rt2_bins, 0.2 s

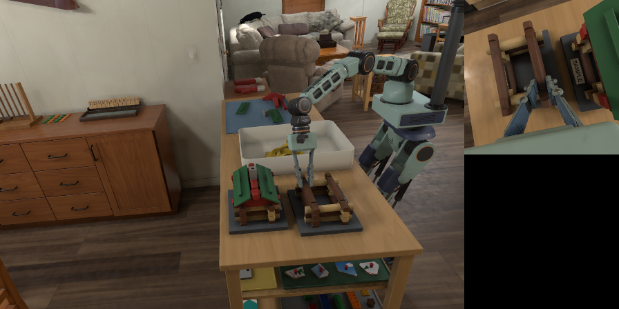R 600 489 101, -1 40 -92, 100 1 0, 23. Base. Camera 844 1419 764, 2 -87 -49, -100 3 -9

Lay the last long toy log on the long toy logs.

0 128 128 125 128 128 128 255 128 128 128
